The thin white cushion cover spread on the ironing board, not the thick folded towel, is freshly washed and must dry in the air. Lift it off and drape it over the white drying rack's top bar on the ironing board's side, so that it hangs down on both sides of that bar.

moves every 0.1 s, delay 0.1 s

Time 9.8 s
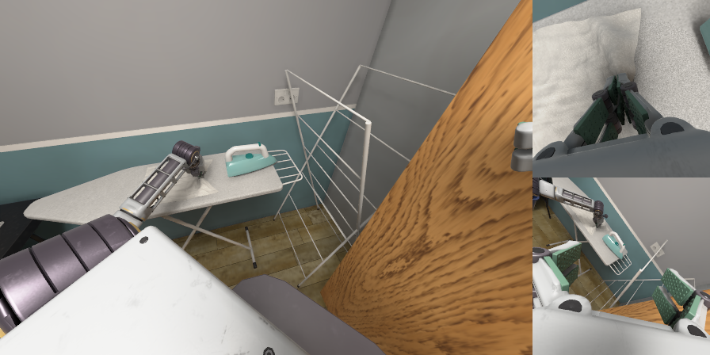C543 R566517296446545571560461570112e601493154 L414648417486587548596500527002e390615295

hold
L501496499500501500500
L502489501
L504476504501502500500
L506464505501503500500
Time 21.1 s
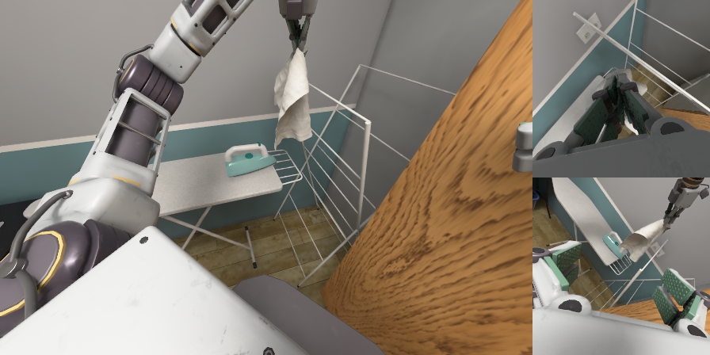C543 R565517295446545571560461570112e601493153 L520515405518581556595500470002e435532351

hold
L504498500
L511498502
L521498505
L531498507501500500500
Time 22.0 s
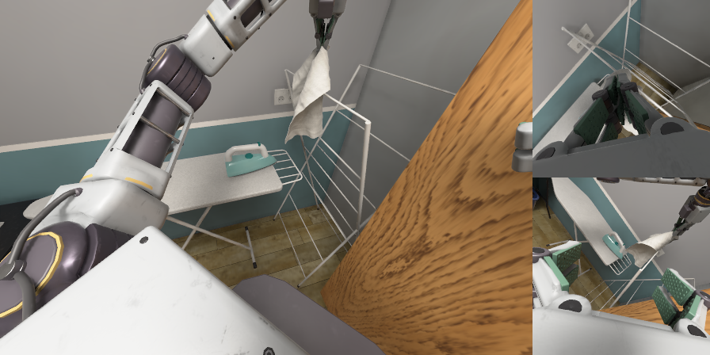C543 R565517296446545571560461570112e600493153 L542515412517581556595501470002e456526350

L537500509
L536504509502500499500
L533513509501498499500
L529520508500497500500
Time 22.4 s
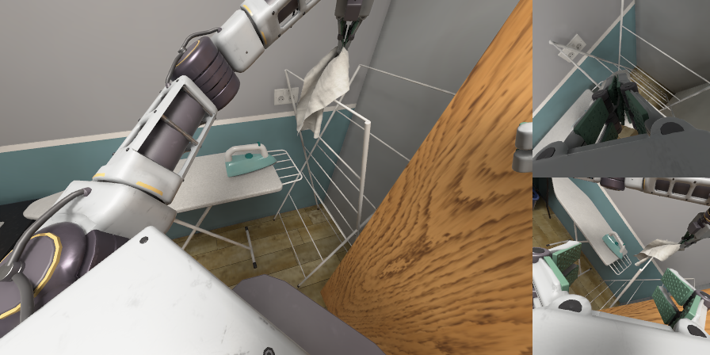C543 R565517295446545571560461570112e600493153 L558518417517581557596500471002e471524346

L522527507500495500500
L516531505499494500500
L511533503499494500500
L508533501499494500500
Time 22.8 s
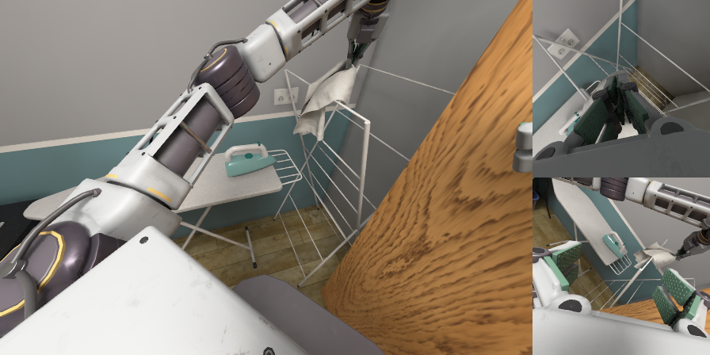C543 R565517295446545571560461570112e600493153 L566529420512581557598501478002e478527345

L505533501498495500500
L504531501498495500500
L502531500498494500500
L499529499499494500500
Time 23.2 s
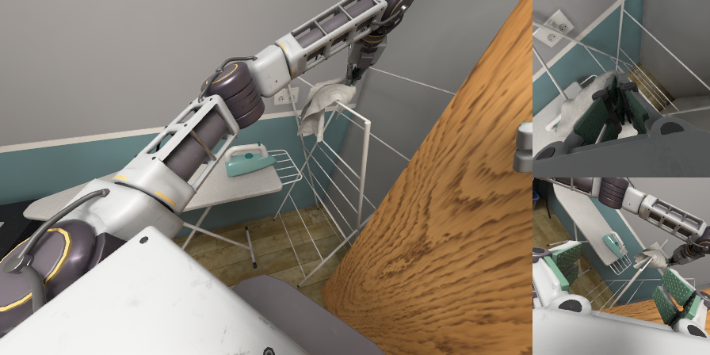C543 R565517295446545571560461570112e600493153 L569546421506583556599501488002e481534346

L497528498498495500500
L495526498498495500500
L493526498498495500500
L493524498499495500500
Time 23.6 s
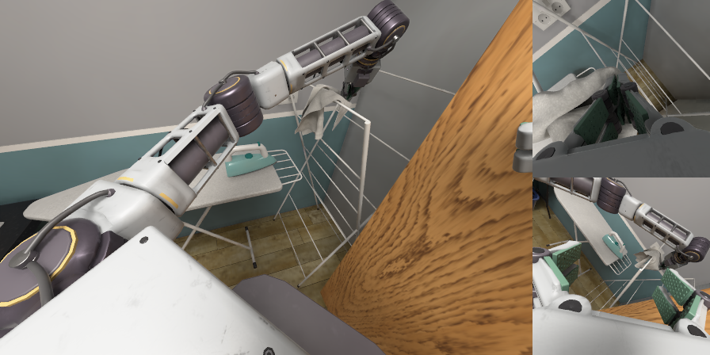C543 R565517295446545571560461570112e600493153 L568557420502584554600501495002e480539347

L494518498499496500500
L496511498499498500500
L497506498499499500500
L498501499
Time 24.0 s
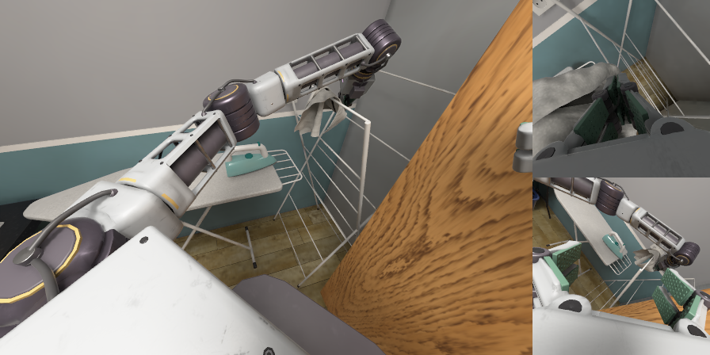C543 R565517295446545571560461570112e600493153 L566564420500585553600501499002e478543349

hold
hold
hold
hold
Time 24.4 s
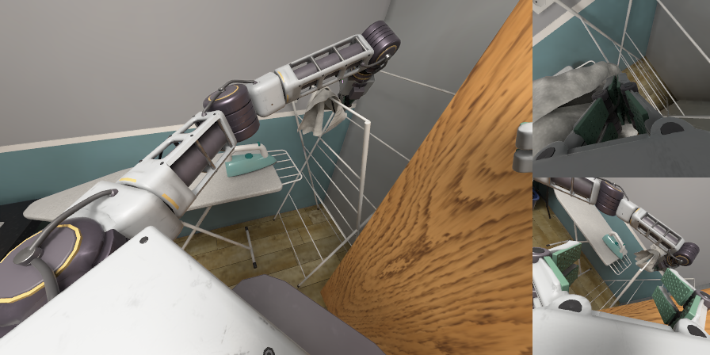C543 R565517295446545571560461570112e600493153 L566564420500585553600501500002e478543349

L497499500
hold
L497499499
hold
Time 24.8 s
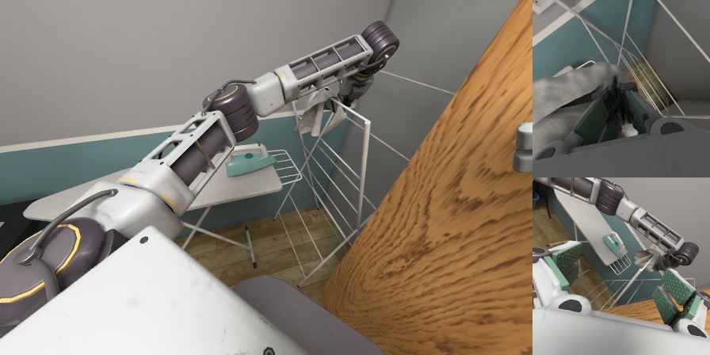C543 R565517295446545571560461570112e600493153 L566565420500585553600501499002e478543349

hold
hold
hold
hold
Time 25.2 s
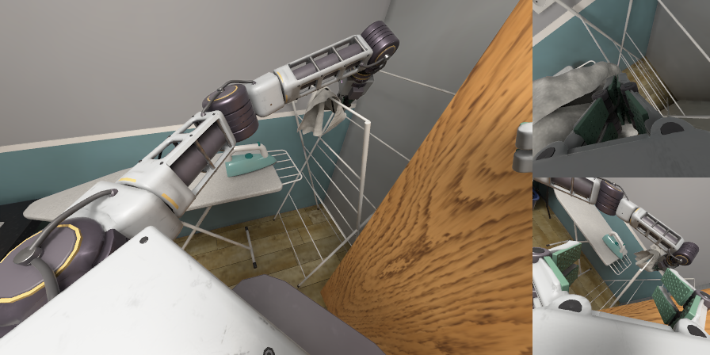C543 R565517295446545571560461570112e600493153 L566565420500585553600501500002e478543349

hold
hold
hold
hold
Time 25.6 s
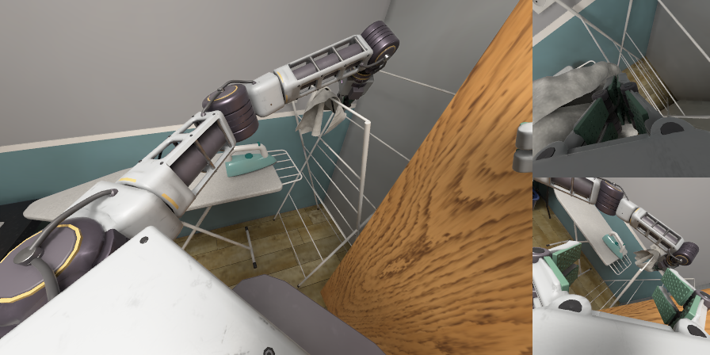C543 R565517295446545571560461570112e600493153 L566565420500585553600501500002e478543349

hold
hold
hold
hold
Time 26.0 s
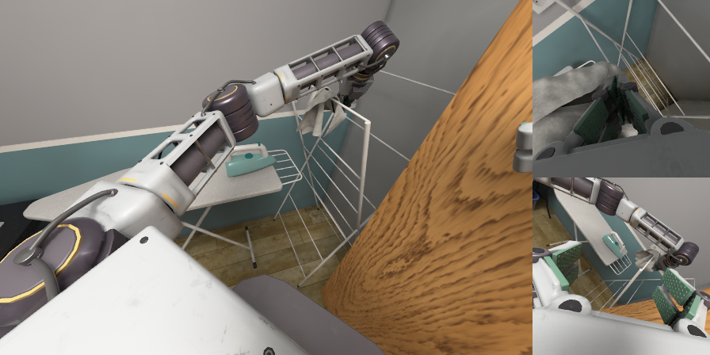C543 R565517295446545571560461570112e600493153 L566565420500585553600501500002e478543349

hold
hold
hold
L498498500500500500531
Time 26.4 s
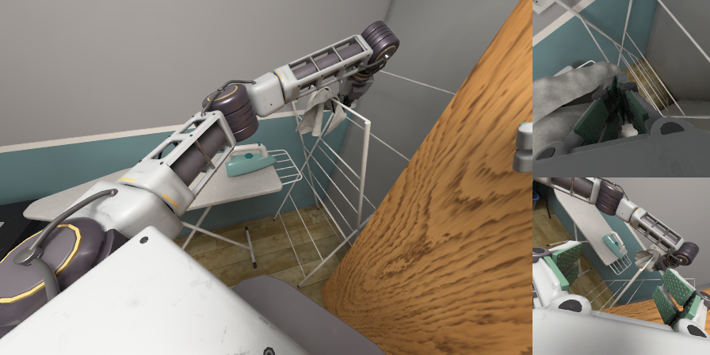C543 R565517295446545571560461570112e600493153 L566565420500585553600501500002e478543349

hold
hold
hold
hold
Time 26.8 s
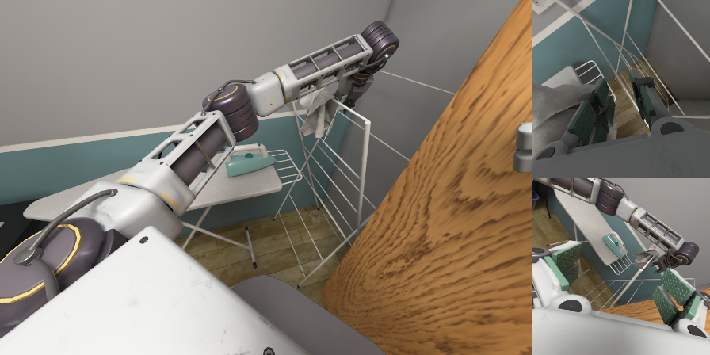C543 R565517295446545571560461570112e600493153 L566564420500585553600501499034e478543349

hold
L500496499
L503492500501501499500
L507483501501504499508
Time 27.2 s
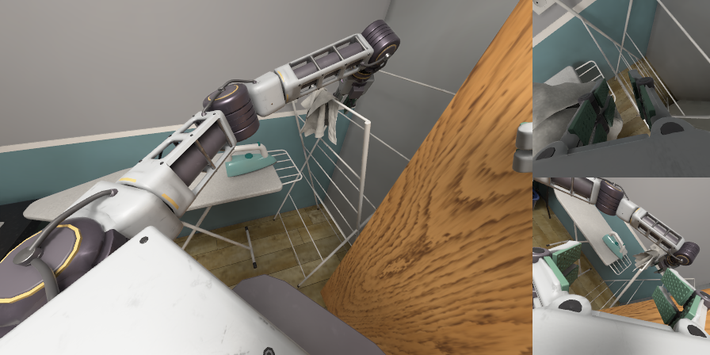C543 R565517295446545571560461570112e600493153 L567563420500585553600500499034e479542348

L510473502502506500500
L511463501503508500514
L508455499503509499500
L503449497503511499509
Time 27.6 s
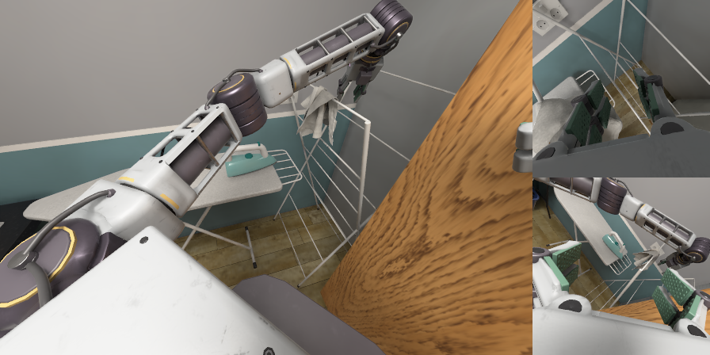C543 R565517295446545571560461570112e600493153 L571551421505583555599501489048e483538346

L498446495503511499500
L491447492504511498510
L483453489504510498500
L475461488503508499512
